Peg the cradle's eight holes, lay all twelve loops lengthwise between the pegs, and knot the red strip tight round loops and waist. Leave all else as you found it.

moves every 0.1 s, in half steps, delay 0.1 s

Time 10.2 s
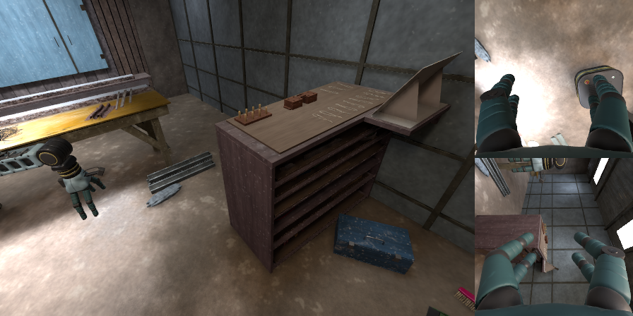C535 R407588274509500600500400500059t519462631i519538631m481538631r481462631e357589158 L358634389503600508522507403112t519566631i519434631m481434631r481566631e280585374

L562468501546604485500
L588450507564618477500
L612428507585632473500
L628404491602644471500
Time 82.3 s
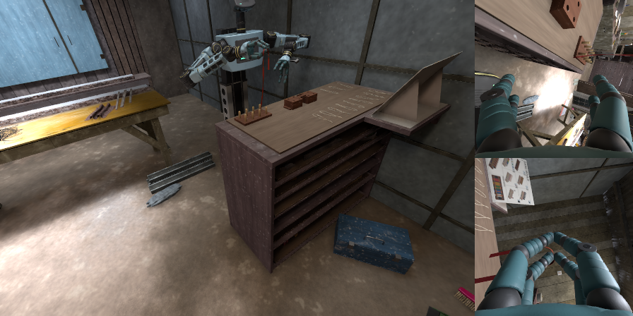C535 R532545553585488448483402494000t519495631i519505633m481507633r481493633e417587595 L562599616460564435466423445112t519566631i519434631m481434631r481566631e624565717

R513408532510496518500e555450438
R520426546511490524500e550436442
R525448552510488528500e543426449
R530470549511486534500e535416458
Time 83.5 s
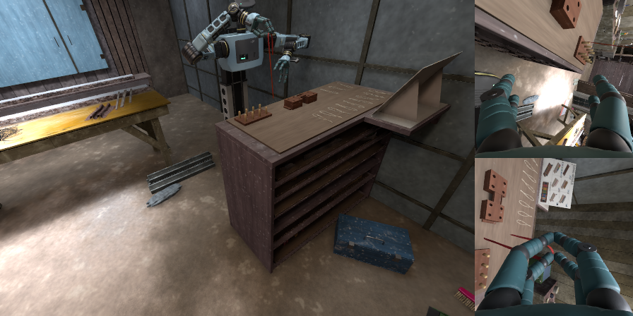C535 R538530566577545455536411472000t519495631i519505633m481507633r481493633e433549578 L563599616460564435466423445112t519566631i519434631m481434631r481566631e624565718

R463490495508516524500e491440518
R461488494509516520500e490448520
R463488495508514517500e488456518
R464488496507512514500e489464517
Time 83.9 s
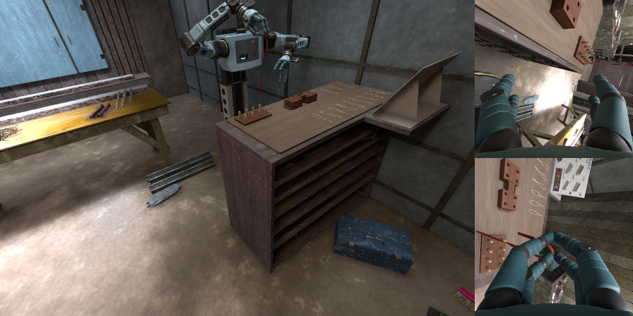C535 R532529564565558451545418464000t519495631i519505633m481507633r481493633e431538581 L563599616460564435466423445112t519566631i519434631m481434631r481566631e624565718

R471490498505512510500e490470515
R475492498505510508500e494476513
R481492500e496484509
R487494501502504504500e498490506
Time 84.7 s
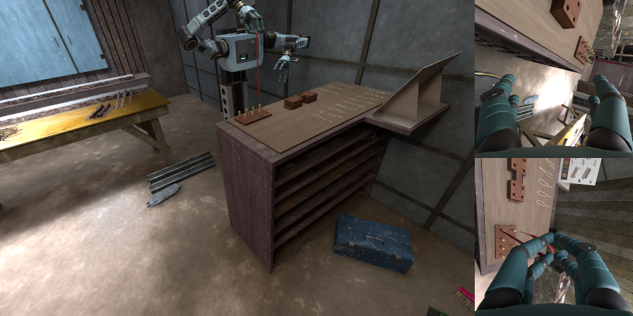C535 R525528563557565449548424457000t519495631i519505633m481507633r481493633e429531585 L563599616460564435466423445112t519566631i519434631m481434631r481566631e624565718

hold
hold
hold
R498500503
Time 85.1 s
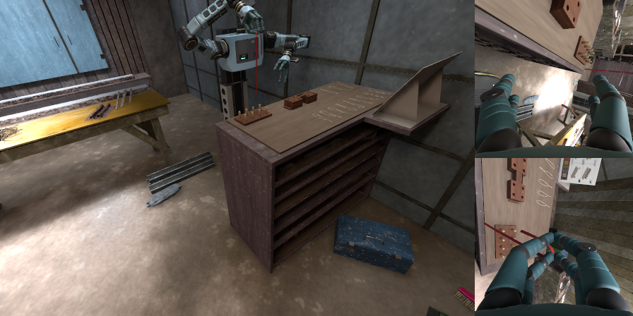C535 R525528563557565449548424457000t519495631i519505633m481507633r481493633e429531585 L563599616460564435466423445112t519566631i519434631m481434631r481566631e624565718

hold
hold
R498498503
hold
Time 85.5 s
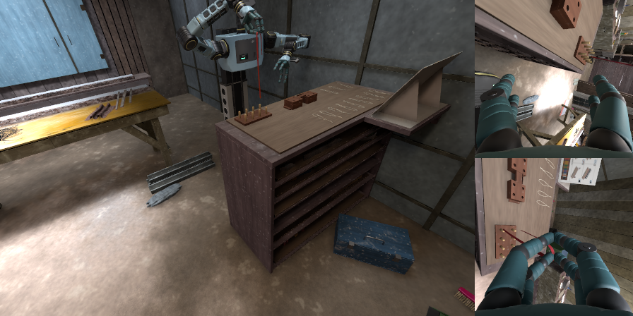C535 R525528563557565449548424457000t519495631i519505633m481507633r481493633e429531585 L563599616460564435466423445112t519566631i519434631m481434631r481566631e624565718

hold
hold
hold
hold
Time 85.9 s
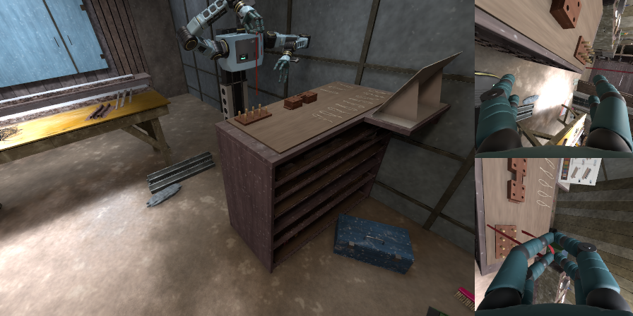C535 R525528563557565449548424457000t519495631i519505633m481507633r481493633e429531585 L563599616460564435466423445112t519566631i519434631m481434631r481566631e624565718

hold
hold
hold
hold
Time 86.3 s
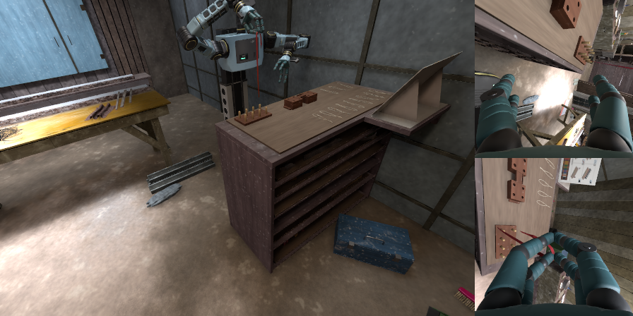C535 R525528563557565449548424457000t519495631i519505633m481507633r481493633e429531585 L563599616460564435466423445112t519566631i519434631m481434631r481566631e624565718

hold
hold
hold
B506500500
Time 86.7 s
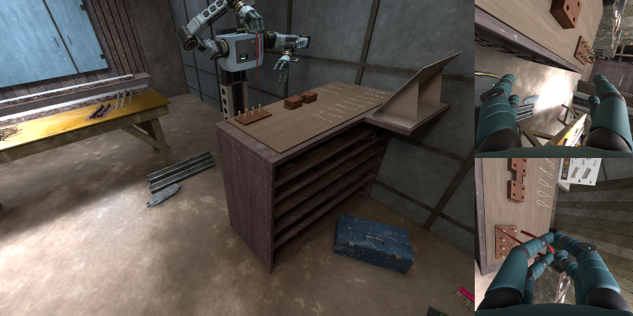C535 R525528563557565449548424457000t519495631i519505633m481507633r481493633e429531585 L563599616460564435466423445112t519566631i519434631m481434631r481566631e624565718

B516501500
B529501499
B539501499
B548501499
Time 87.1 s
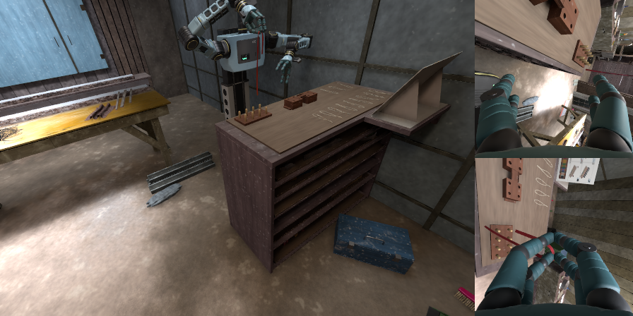C535 R529527558557564449548423457000t519495631i519505633m481507633r481493633e432531580 L566598610460564435466423446112t519566631i519434631m481434631r481566631e627566713

B552502499
B554502499
B551502499
B546502499
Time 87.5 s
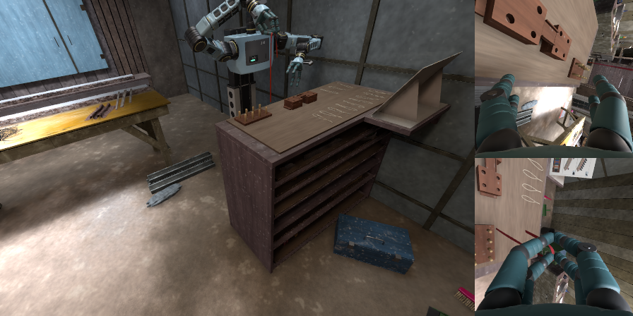C535 R542528538557565449548424456000t519495631i519505633m481507633r481493633e444531563 L580599591459564435466424445112t519566631i519434631m481434631r481566631e639566695

B537502499
B526501499
B514500500
R495496508
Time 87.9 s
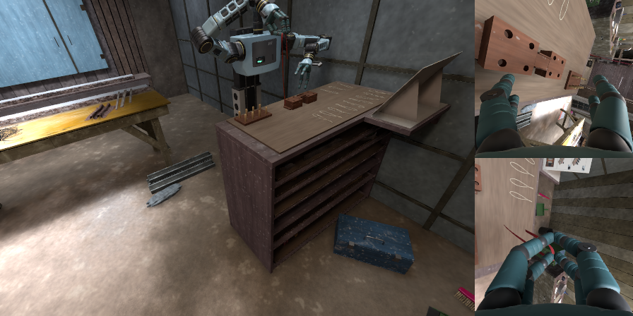C535 R550528526556565449548424456000t519495631i519505633m481507633r481493633e453531550 L588599579459564435466424446112t519566631i519434631m481434631r481566631e649565682

hold
hold
hold
hold
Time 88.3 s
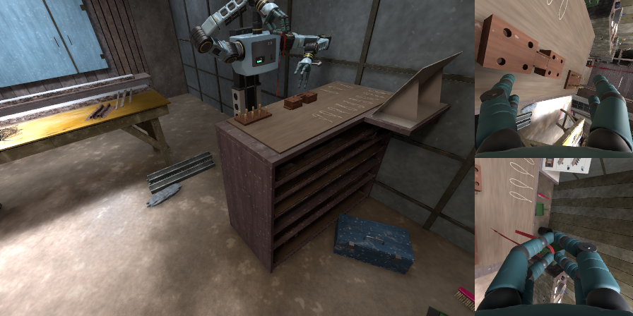C535 R549527528557564448548423457000t519495631i519505633m481507633r481493633e453531549 L587598580459564435465423446112t519566631i519434631m481434631r481566631e649565681

hold
hold
hold
R498498503
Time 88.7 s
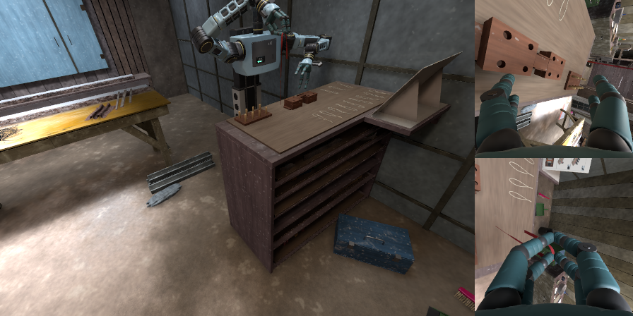C535 R550528527556565449548424456000t519495631i519505633m481507633r481493633e453531549 L588599579459564435466423446112t519566631i519434631m481434631r481566631e649565680

hold
hold
hold
hold
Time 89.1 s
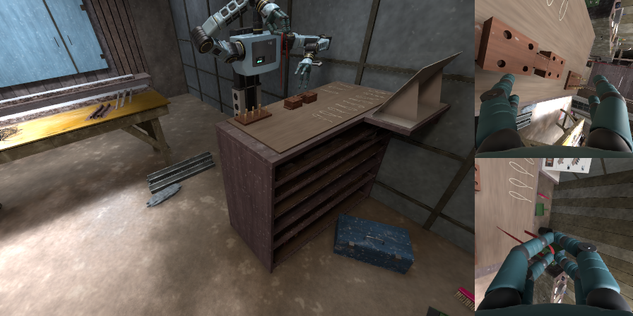C535 R550528527556565449548424456000t519495631i519505633m481507633r481493633e454531549 L588599579459564435466423446112t519566631i519434631m481434631r481566631e649565680

hold
hold
hold
R499508480503510502500 L526496522519504486500t500488500i500512500m500512500r500488500
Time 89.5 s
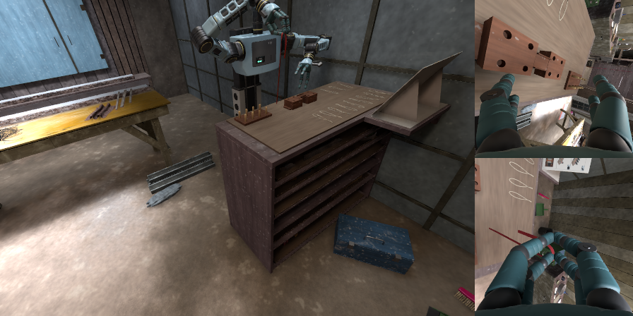C535 R550528527557565449548424457000t519495631i519505633m481507633r481493633e454531549 L587599579459564435466423446112t519566631i519434631m481434631r481566631e649565680

R499518457507520507500 L555494545538508470500
R501526439511526509500 L574490562552512460500t500489500i500511500m500511500r500489500
R503528436511528509500 L577490569559514457500t500489499i500510499m500510499r500490499
R507530445511528509500 L577490569559514457500t500489498i500511500m500511500r500489500
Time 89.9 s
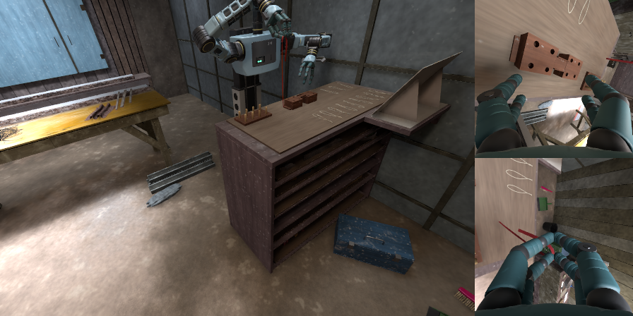C535 R550531519548569446545428448000t519495631i519505633m481507633r481493633e456530547 L597598587469582452452443433091t519553631i519446631m481446631r481554631e650562680

R511532457511528509500 L575490568560514455500t500489492i500511495m500511495r500489495
R522542476515524507500 L575490568560514455500t500485484i500512488m500512488r500488488
R537554495518518505500 L578492567556514457500t500485483i500517482m500517482r500483482
R548564514524514503500e548498488 L580494568539516468500t500488487i500514484m500514484r500486484
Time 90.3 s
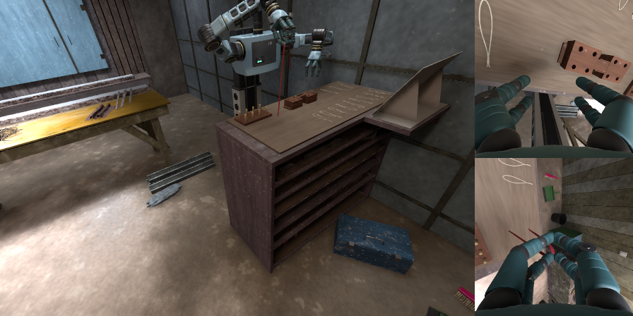C535 R553538512536576445540435436000t519495631i519505633m481507633r481493633e463529545 L611597599490599486436483425058t519535620i519461625m481461625r481539625e651559674

R556568527525512502500e553498489 L580496571521520482500t500495495i500511488m500511488r500489488
R560568536526512500500 L583498575509522494500t500497497i500504495m500504495r500496495
R561570542525512502500 L582498576504522498500i500502497m500502497r500498497
R561572539525512502500 L581500574501522498500t500498499i500503499m500503499r500497499
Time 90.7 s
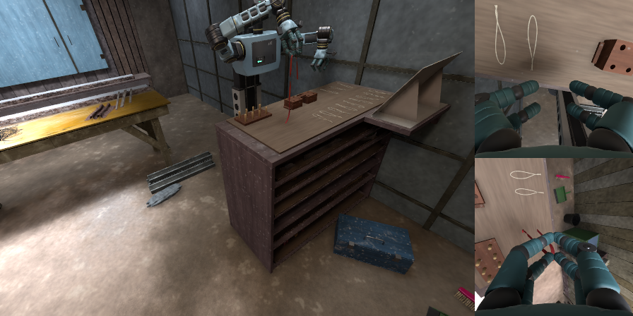C535 R563550516531584455535446423000t519495631i519505633m481507633r481493633e472529543 L625597611499600499427499432037t519526611i519473611m481473611r481527611e650557681

R560572536525512502500 L580498571501520498500t500494497i500510496m500510496r500490496
R559572533526512500500 L582498569501520498500t500498499i500503499m500503499r500497499
R559572533526512500500 L575498568501520498500t500501500i500498500m500498500r500502500
R558572535526512500500e563518498 L551500547t500503501
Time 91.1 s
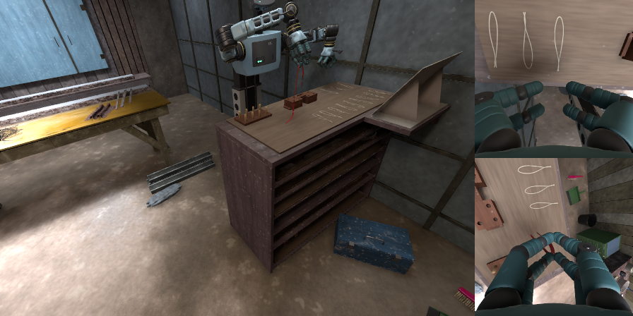C535 R574563522526590466529459413000t519495631i519505633m481507633r481493633e483531541 L640597624499600499419499442027t519523609i519479609m481479609r481521609e645555698

R558570535526512500500 L524498525501508498500
R558570535526512500500
R558572532526512500500
R557572534525512502500
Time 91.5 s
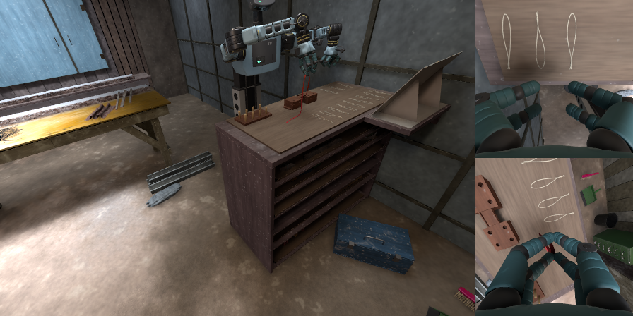C535 R585576529523595479523474406000t519495631i519505633m481507633r481493633e495535541 L645597628500600500416500446034t519525609i519475610m481475610r481525610e641554704

R558572535523512501500
R558570535523512501500
R558570535524512499500
R557570534524512499500
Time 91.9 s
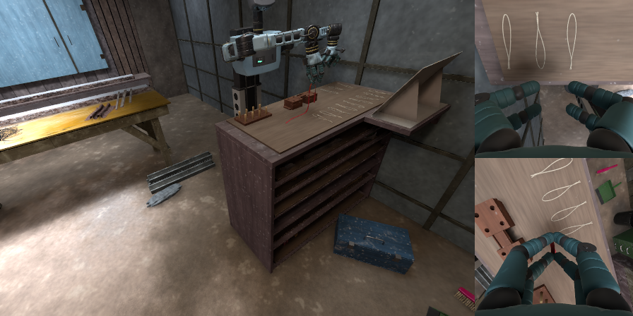C535 R595589535521598492516489402000t519495631i519505633m481507633r481493633e506542542 L645597628500600500416500446034t519525609i519475610m481475610r481525610e641555704

R552570534520510499500e558534521
R548568533512508500500e551532524
R543566533504506498500e548532521
R542566531501504498500e541532524
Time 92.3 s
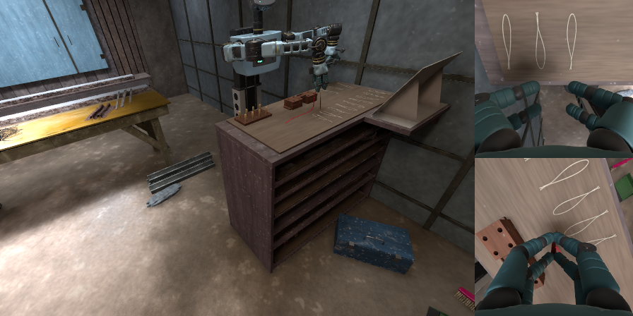C535 R605601541520598502510500400000t519495631i519505633m481507633r481493633e516548546 L645597628500600500416500446034t519525609i519475610m481475610r481525610e642554704

R540564530499504497500
R538566529498504499500
R539564532498504499500
R537566531498504499500
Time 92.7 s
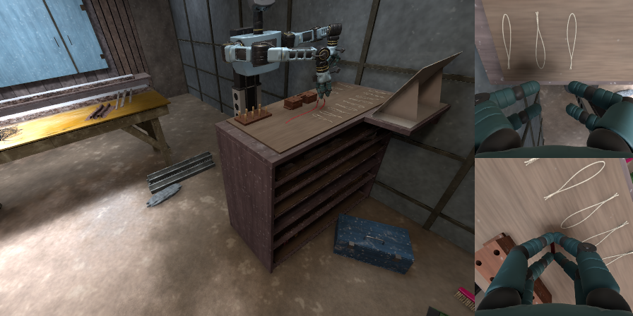C535 R613613546520598502507500400000t519495631i519505633m481507633r481493633e524554550 L645597628500600500416500446034t519525609i519475610m481475610r481525610e642555704

R537562531499504497500i500475485m500474485r500526485
R525542521t500508495i500484490m500482490r500518490
Rt500496498i500501496m500499496r500501496
Rt500488500i500513499m500511498r500490498
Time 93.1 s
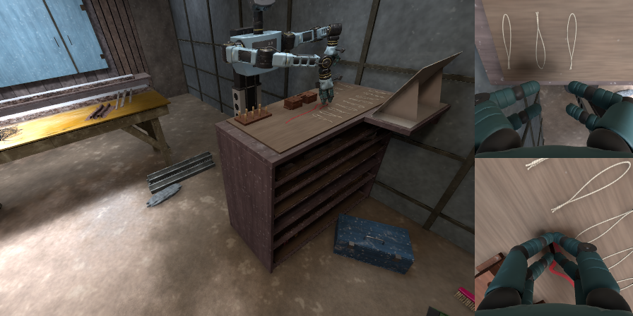C535 R619623551521598501505500400000t519494631i519504632m481507633r481493633e531560556 L645597628500600500416500446034t519525609i519475610m481475610r481525610e642555704

Rt500488501i500514500m500513499r500487499
R496498500500500500500t500491501m500513500r500487500
Ri500506500m500506500r500494500
Rm500501500r500499500
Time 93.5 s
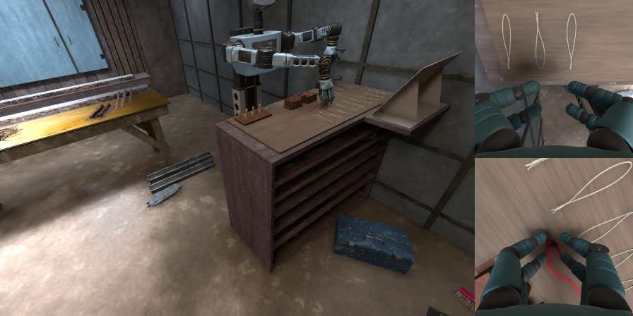C535 R619623551521598501505500400020t519482631i519517631m481519631r481481631e531560557 L645597628500600500416500446034t519525609i519475610m481475610r481525610e642555703

hold
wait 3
R496496502
R496480502500500504500
R492458502500502507500
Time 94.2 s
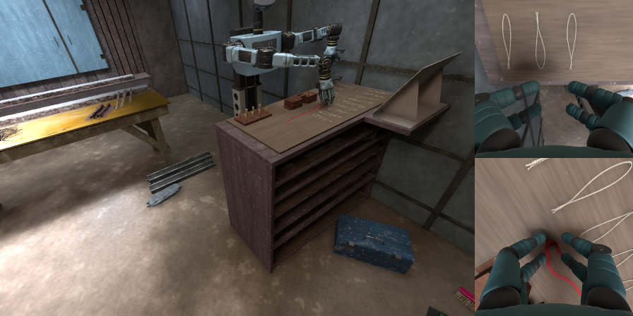C535 R619623551521598501505500400022t519481631i519519631m481519631r481481631e531560557 L645597628500600500416500446034t519525609i519475610m481475610r481525610e642555704

R477434499499506509500
R460418496501512510500
R445408489501516510500e471442474
R439404484501520510500e462442473
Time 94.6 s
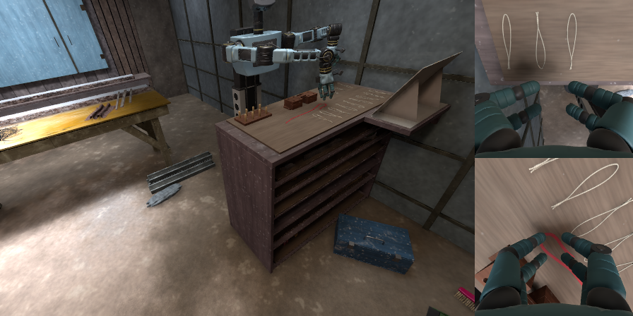C535 R616614551516599500502500400022t519481631i519519631m481519631r481481631e530555556 L645597628500600500416500446034t519525609i519475610m481475610r481525610e642555704

R437402483501520510500e465444477
R440408485501518510500e469456482
R458436492502512508500e479470491
R476468497
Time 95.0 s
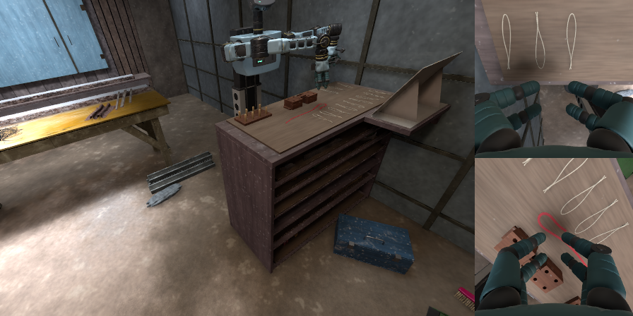C535 R606597548511599499490500400022t519481631i519519631m481519631r481481631e523546551 L645597628500600500416500446034t519525609i519475610m481475610r481525610e642554704

R491490499
L497500501
hold
hold
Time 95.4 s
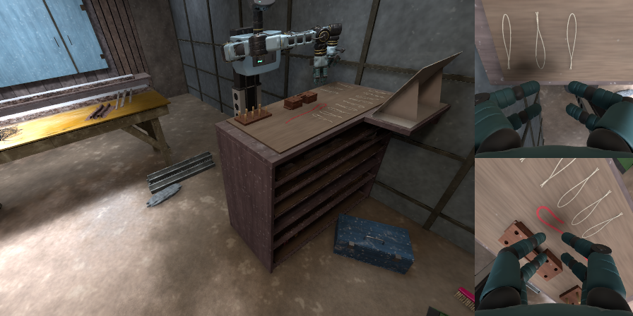C535 R604593547509600499488500401022t519481631i519519631m481519631r481481631e522544550 L645597628500600500416500446034t519525609i519475610m481475610r481525610e642554704

hold
R496498500 L496498500
R494500498 L496498500
hold
hold
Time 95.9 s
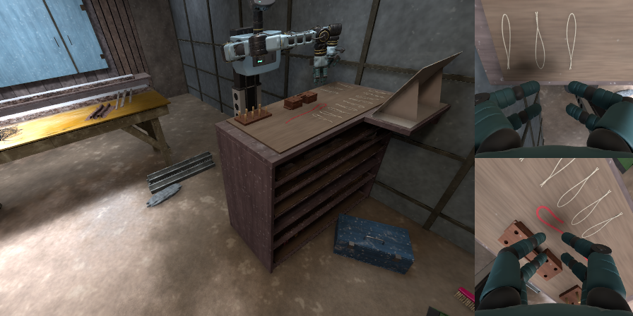C535 R603593547509600499488500401022t519481631i519519631m481519631r481481631e522544550 L645597628500600500416500446034t519525609i519475610m481475610r481525610e642554703

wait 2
R499498502498500499500
R503500502498494496500
R511504502493484488500
R521508504489472481500e492520490
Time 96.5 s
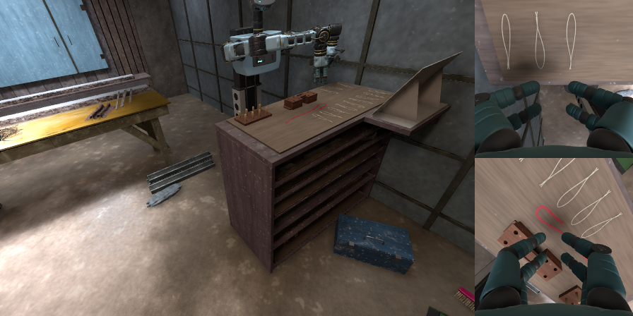C535 R604593547509600499489500401022t519481631i519519631m481519631r481481631e522544550 L645597628500600500416500446034t519525609i519475610m481475610r481525610e642554703

R536506507483458470500e488534485
R550500508476446460500e483544482
R562484514467434448500e474548478
R570462521456426436500e470558476
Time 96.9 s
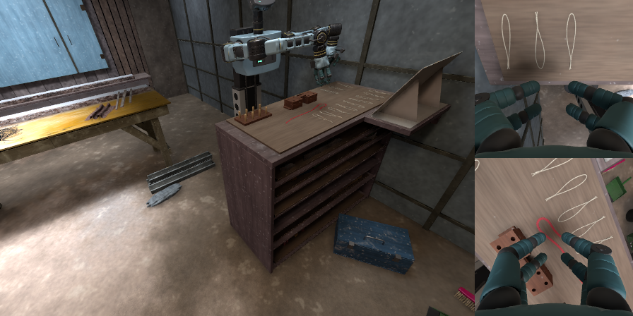C535 R610594547525597493510491401022t519481631i519519631m481519631r481481631e520548548 L645597628500600500416500446034t519525609i519475610m481475610r481525610e642554703

R573428528442418424500e461566475 Le502500497
R568388527426416412500e451572476
R553352517406422402500e441572477
R532332502392434397500e436558478
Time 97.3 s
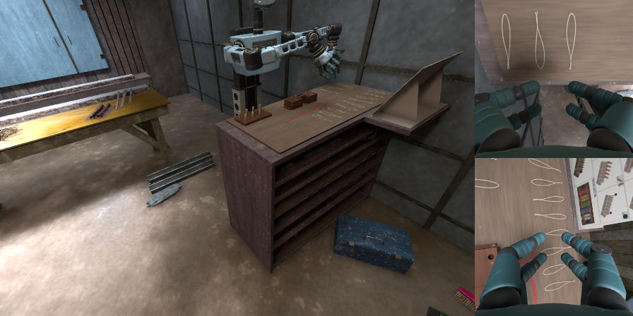C535 R624584551566574487541450424022t519481631i519519631m481519631r481481631e513558544 L645597628500600500416500446034t519525609i519475610m481475610r481525610e642554703

R509344489385444402500e429538478
R490380494382448414500e432518480
R470426514379446429500e429500481
R449476543378436443500e430494483 L497498501
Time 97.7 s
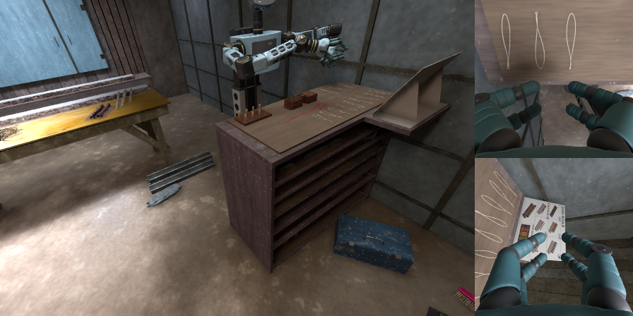C535 R629556550598515489514402488022t519481631i519519631m481519631r481481631e502565540 L645597628500600500416500446034t519525609i519475610m481475610r481525610e642554703

R424528570377426459500
R398588584378418479500
R370638583380412494500e431488493
R340670571382406505500e426486497
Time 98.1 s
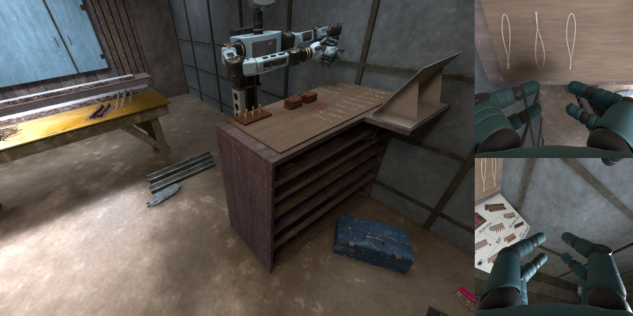C535 R618557561595493529477420556022t519481631i519519631m481519631r481481631e489564537 L645597628500600500416500446034t519525609i519475610m481475610r481525610e642555704

R307678552378400509500e421486501
R277654528362392499500e413472506
R261616501349382484500e403464514 Le502502497
R265576473348374474500e400460519
